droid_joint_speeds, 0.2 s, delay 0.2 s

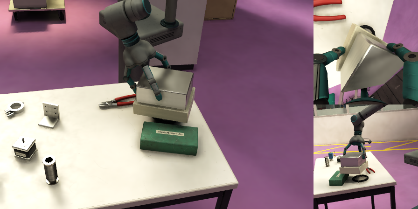R joints -54 21 21 76 33 57 -89, 330 549 158, -29 39 -87, -51 71 49, 144, tips 0 -77 180, 75 33 180, -78 37 180. Camera 1053 1355 935, -53 -57 -62, -77 64 7

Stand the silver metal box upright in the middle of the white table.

[0.13, -0.17, 0.02, 0.18, -0.06, -0.29, 0.52, 0.30, 0.000, 0.000, 0.000, 0.000, 0.000, 0.000, 0.000, 0.000, 0.000]
